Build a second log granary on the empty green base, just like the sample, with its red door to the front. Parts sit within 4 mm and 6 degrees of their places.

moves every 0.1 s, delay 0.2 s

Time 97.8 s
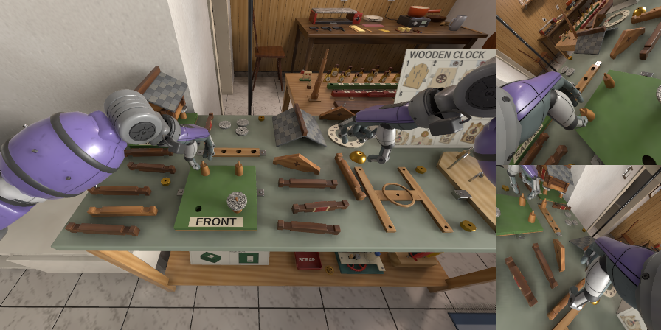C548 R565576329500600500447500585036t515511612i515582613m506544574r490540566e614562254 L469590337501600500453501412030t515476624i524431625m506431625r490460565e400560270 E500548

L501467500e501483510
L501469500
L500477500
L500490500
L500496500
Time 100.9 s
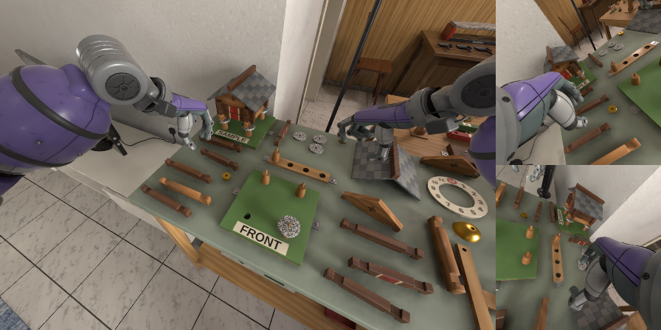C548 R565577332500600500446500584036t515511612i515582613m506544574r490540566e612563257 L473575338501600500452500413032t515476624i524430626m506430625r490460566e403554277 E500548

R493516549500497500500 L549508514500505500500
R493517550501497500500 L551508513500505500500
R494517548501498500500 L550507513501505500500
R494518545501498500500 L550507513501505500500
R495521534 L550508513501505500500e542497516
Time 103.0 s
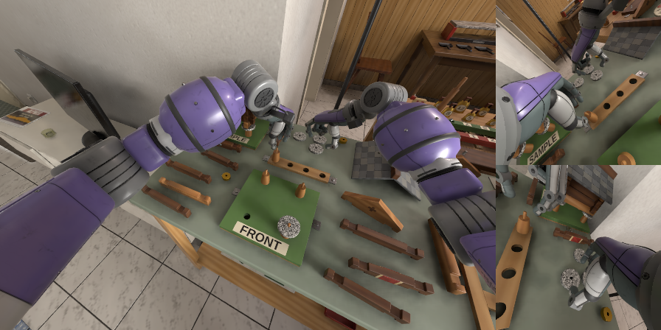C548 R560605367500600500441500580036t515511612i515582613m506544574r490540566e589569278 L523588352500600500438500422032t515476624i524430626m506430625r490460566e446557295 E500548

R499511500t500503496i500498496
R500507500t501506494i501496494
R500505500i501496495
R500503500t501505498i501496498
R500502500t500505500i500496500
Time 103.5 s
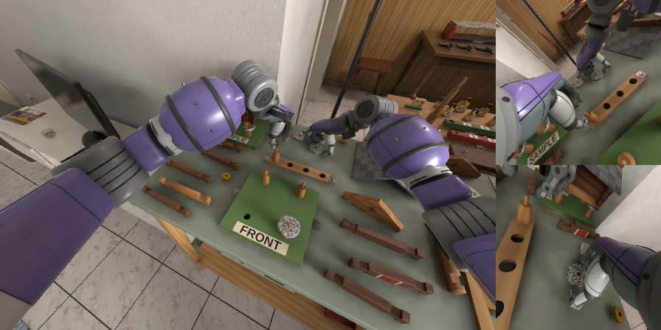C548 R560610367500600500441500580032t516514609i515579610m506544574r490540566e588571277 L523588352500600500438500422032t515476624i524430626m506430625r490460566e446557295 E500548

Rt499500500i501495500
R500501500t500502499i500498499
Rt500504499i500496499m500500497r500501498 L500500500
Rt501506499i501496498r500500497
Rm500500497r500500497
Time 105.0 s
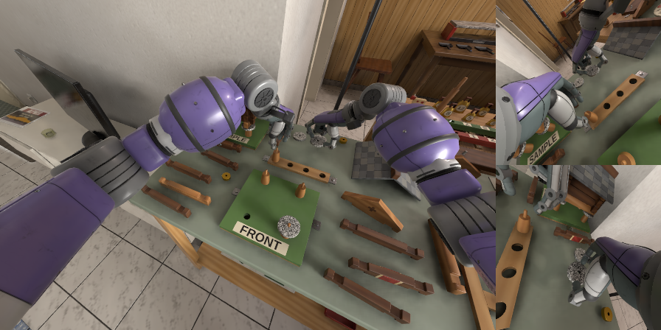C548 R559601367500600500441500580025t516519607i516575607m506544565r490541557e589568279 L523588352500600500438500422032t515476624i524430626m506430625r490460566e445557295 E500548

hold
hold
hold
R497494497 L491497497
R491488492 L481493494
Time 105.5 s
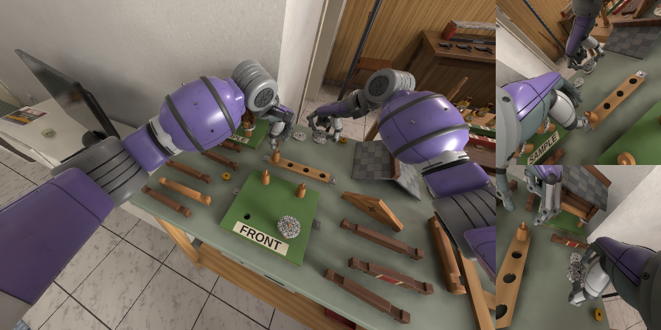C548 R559596367500600500441500580026t516519607i517575607m506545563r490542556e590566280 L523588352500600500438500422032t515476624i524430626m506430625r490460566e445557295 E500548

R478486482501500500500 L466488491
R466490472 L457485488
R459493466 L452483486e456494489
R457495465500500500500 L450482486
R456496464 L449481486
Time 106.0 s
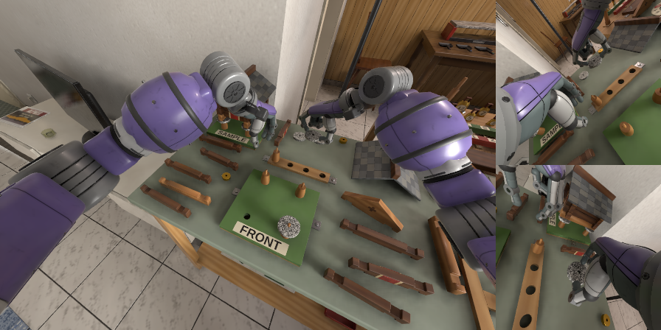C548 R549590358501600501441499581026t516519607i517575607m506545563r490542556e592568277 L508583347500600501438501422032t515476624i524430626m506430625r490460566e433557292 E500548

R455496463500500500500 L449483485
R456495464 L450486485
R456496464 L449489485
R461500469500500500500 L448495486
R467505474 L447500485
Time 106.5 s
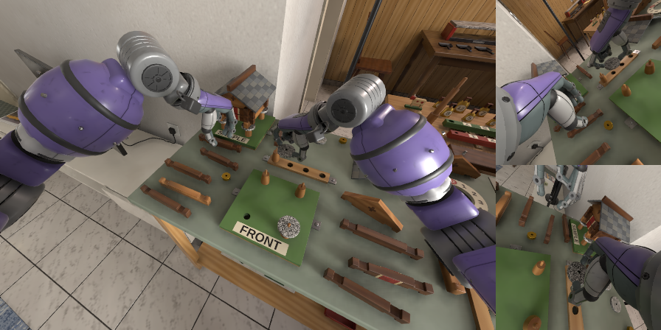C548 R523588337501600502441499581026t516519607i517575607m506545563r490542556e587576274 L479574339500600501438501422032t515476624i524430626m506430625r490460566e407553279 E500548

R480509484 L446503485
R492511493500499500500 L447503485e466489461
R498508498 L448503485499500500500e468485459
L451503486e473483461
Rt502506499m500500499r500501499 L460503489
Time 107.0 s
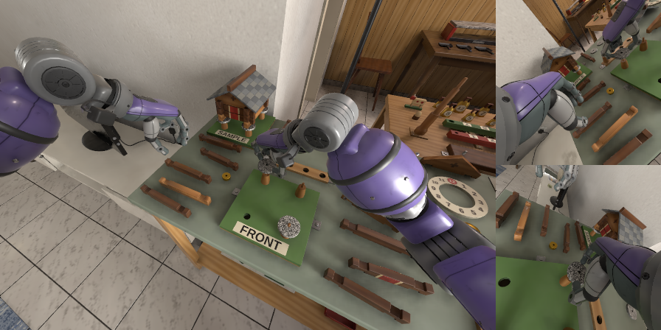C548 R514592329501600502441499580026t516519607i517575607m506545563r490542556e583580273 L451575330500600501438501422032t515476624i524430626m506430625r490460566e388549259 E500548

L473502493
L487501496
hold
hold
hold
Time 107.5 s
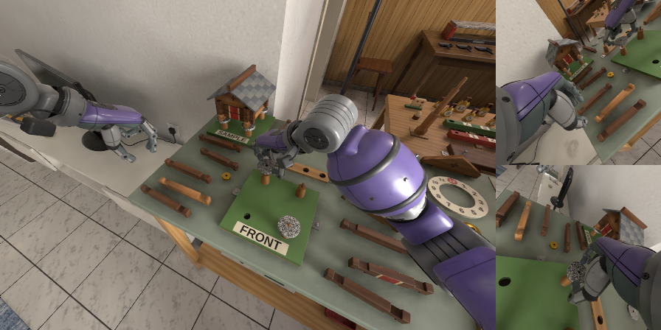C548 R514592329501600502440499580026t517519607i517576607m506545562r490543555e583580273 L438575327500600500438500422032t515476624i524430626m506430625r490460566e382544249 E500548

R500503500
R500505500
R501506500
R501507500
R500509500
R500509500
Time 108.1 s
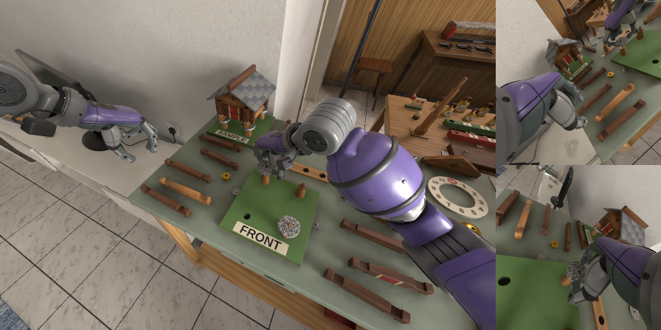C548 R514593329501600503440498580026t517519607i517576607m506545562r490543555e583581272 L438575327500600500438500422032t515476624i524430626m506430625r490460566e382544249 E500548

R500509500
R500509500
R500506500
hold
hold
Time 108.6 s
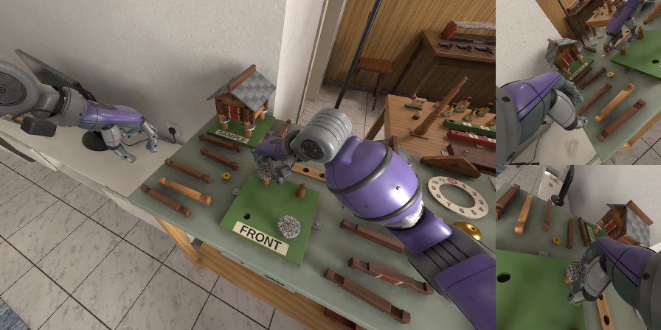C548 R514598329501600503440498580026t517519607i517575607m506545562r490543555e584582270 L438575327500600500438500422032t515476624i524430626m506430625r490460566e382544249 E500548

Rt500503499i500497500
Rt500501500i500499500
Rt499499500i500501500
Rt499498501i500502500
Rt499497501i500503501
Rt500497502i499503503
Rt499495504i499505507m500499504r500498504
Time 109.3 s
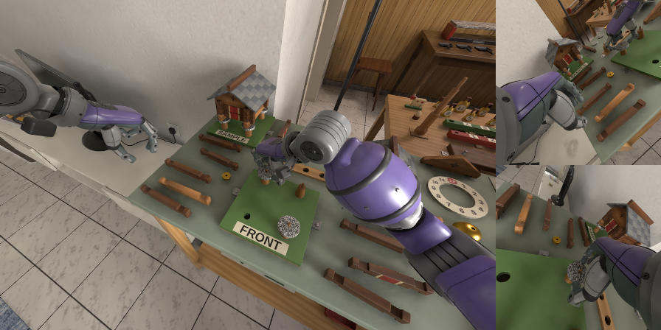C548 R514598329501600502440499580029t516517607i516578607m506545562r490543555e584582270 L438575327500600500438500422032t515476624i524430626m506430625r490460566e382544249 E500548

Ri499504505m500499506r500497506
Rt499497503m500501507r500498507
Rm500500506r500499506
R500494500m500500505r500500504e502495503 L504500502
R500484500m500499504 L512501504
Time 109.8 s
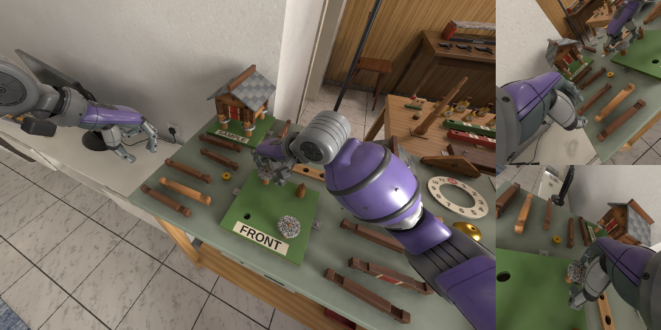C548 R514598329501600502440499580037t515512612i515583613m506544570r490540563e584582270 L438575327500600500438500422032t515476624i524430626m506430625r490460566e382544249 E500548

R501479501r500500501 L525503507
R503482503r500500501 L539504511
R511486510500501500500 L547504514
R522488521499503500500 L549504514
R531490530499505501500 L550504514
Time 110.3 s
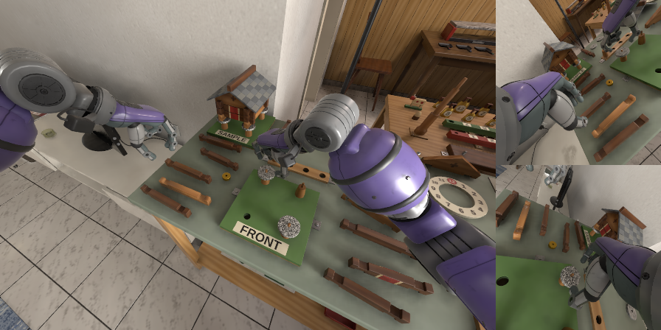C548 R516590331501600503441498581036t515512612i515583613m506543574r490540566e585578274 L453577331500600500438500422032t515476624i524430626m506430625r490460566e389550261 E500548

R537493535500506501500 L550504514
R539496536500506500500 L549505514
R540496537500506500500 L549504514
R539498538500506500500 L549505514
R540500538500506500500 L550505515e539501526
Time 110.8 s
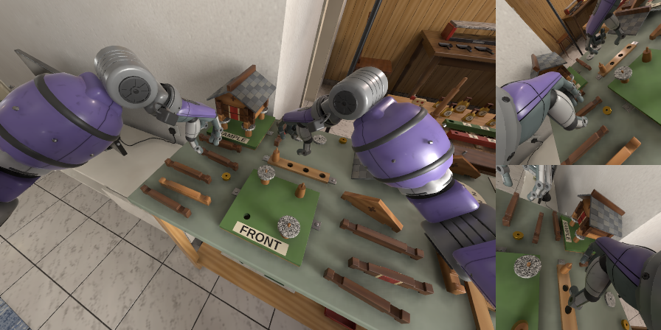C548 R535587349500600501449499586036t515512612i515583613m506543574r490540566e589572276 L480579339500600499438500422032t515476624i524430626m506430625r490460566e408556279 E500548

R540502538500506500500 L550505514
R540503537500506500500 L549504514
R539504537501506500500 L549504514
R538505536501506500500 L549504514
R532509531500505499500 L545506513
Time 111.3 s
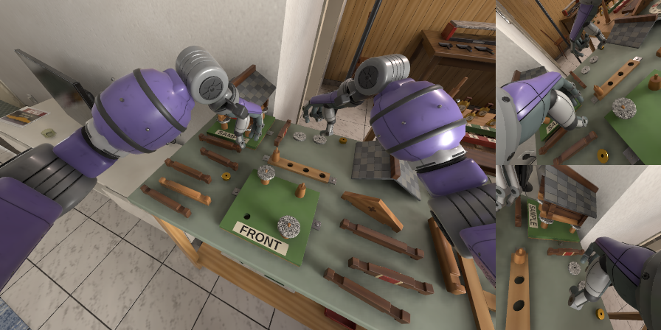C548 R554587367500600500458500591036t515512612i515583613m506543574r490540566e589566280 L504582346500600499438499422032t515476624i524430626m506430625r490460566e425556290 E500548

R522516521 L536510511
R511519512501501499500 L524513507
R504517505 L512513503
R501511501 L503510501
R499505500
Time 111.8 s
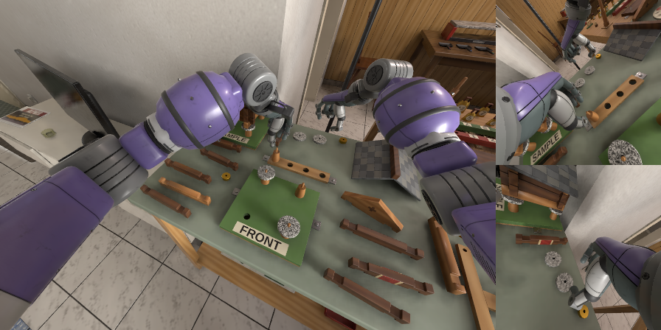C548 R566594379500600500463500593036t515512612i515583613m506543574r490540566e584560286 L523586352500600499438499422032t515476624i524430626m506430625r490460566e445556295 E500548

R499501500
hold
hold
L499507500
L499514500
L499520501
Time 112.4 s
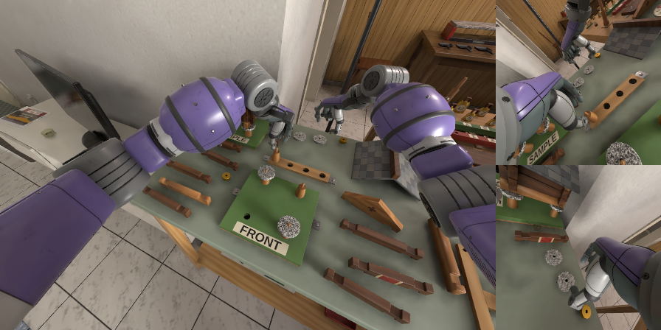C548 R566596380500600500463500593036t515512612i515583613m506543574r490540566e584561286 L523588352500600500438500422032t515476624i524430626m506430625r490460566e446558294 E500548

L500520501
L500519500e499506497
L500517500t500498500i500504500m500503500e499504498
L500514500t500496500i500506500m500505500
L500511500t500496500i500506500m500505500
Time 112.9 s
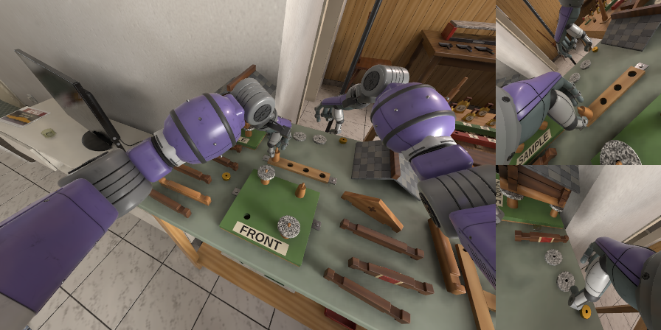C548 R566596380500600500463500593036t515512612i515583613m506543574r490540566e584561286 L522598352500600500438500422032t515476624i524430626m506430625r490460566e445562293 E500548

L500506500t500496500i500506500m500505500
Lt500497500i500506500m500505500
Lt500497500i500506500m500505500
Lt500501500i499501499m500505500
Lt500497499i499504499m500501499
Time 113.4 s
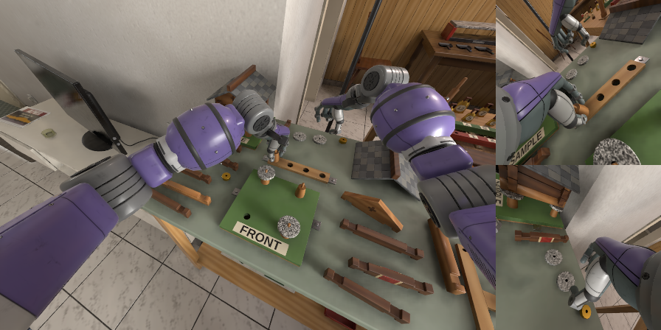C548 R566596380500600500463500593036t515512612i515583613m506543574r490540566e584561286 L523602352500600500438500422019t515472624i524438626m506437625r490460566e445563292 E500548

Lt501489497i499506498m500503498r500500498
Lt501483495i499508497m499505497r500500497
Lt501487497i499507498m499505498r500500497
Lr500500497
Li498508498m500506498r500500497
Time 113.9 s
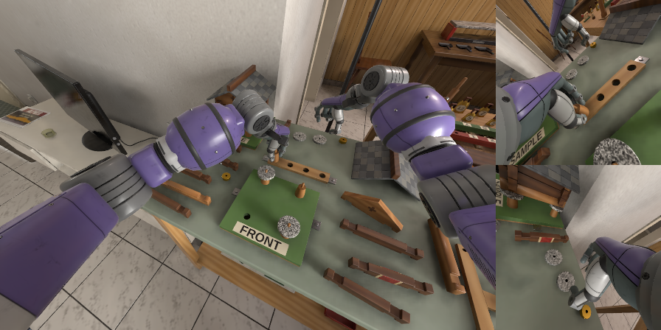C548 R566596380500600500463500593036t515512612i515583613m506543574r490540566e584561286 L522602352500600500438500422017t515471624i524440626m506439625r490460564e445563292 E500548

L500498500t501488497r500500497
L500495500r500500497
L500489500t502487496r500499497
L500483500m500506497r500499497
L500475500t502486496i498508497
